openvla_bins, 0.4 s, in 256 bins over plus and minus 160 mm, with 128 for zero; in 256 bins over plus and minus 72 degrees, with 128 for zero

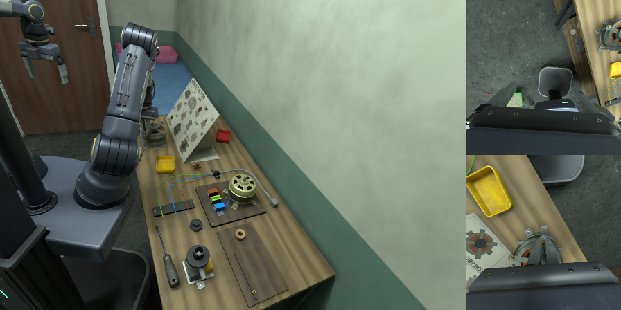R -417 -120 1132, -17 78 61, -98 -17 -5, 9. L -695 -296 895, -18 77 61, 98 20 4, 110. Base. Camera 780, 18 -77 -61

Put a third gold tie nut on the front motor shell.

129 129 128 128 128 128 0 128 128 128 128 128 128 255 128 128 128
